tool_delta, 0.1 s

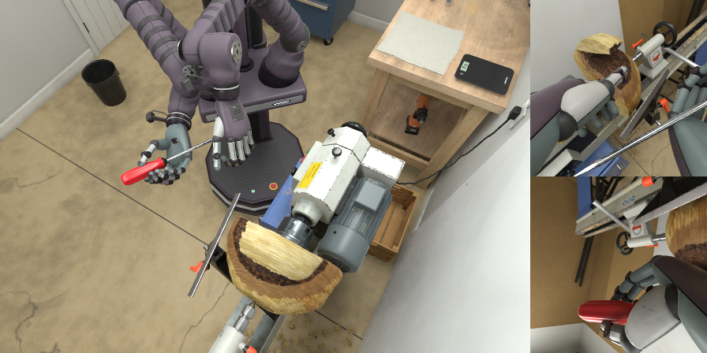R -293 685 395, -32 -52 -79, 29 75 -60, 17, tips 19 26 139, 20 61 141, 4 55 139, -12 52 135, -27 55 120. L -150 750 491, -41 91 -6, -56 -20 80, 0, tips 71 -109 89, 23 -80 119, 5 -84 127, -13 -78 121, -31 -68 103. Camera 2053, -3 88 48, 100 3 0

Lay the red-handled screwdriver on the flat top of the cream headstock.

R499498501500503502484t503533487i499470485m501496498r500497499l499500500 L499504504497501497500t500500501i500500500m500500501r500500500l500500500
